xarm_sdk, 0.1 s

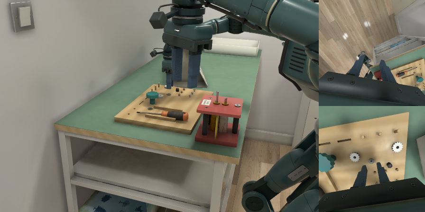R 559 -298 867, -1 0 -100, -8 -100 0, 29. L 423 345 1105, 0 0 -100, 69 -73 0, 46. Base. Camera 351 989 1310, 18 -90 -39, -98 -20 1
right.set_servo_cartesian([558.6, -297.8, 866.9, -180.0, 0.5, -4.4])
right.set_gripper_position(222)
left.set_servo_cartesian([423.1, 344.7, 1105.1, 179.8, 0.1, 43.4])
left.set_gripper_position(358)
base.move(0.0, 0.0, 0.0)

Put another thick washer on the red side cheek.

right.set_servo_cartesian([560.5, -298.2, 861.9, -180.1, 0.1, -4.4])
left.set_servo_cartesian([423.0, 345.0, 1104.8, 179.7, 0.2, 43.4])
base.move(0.0, 0.1, 0.0)
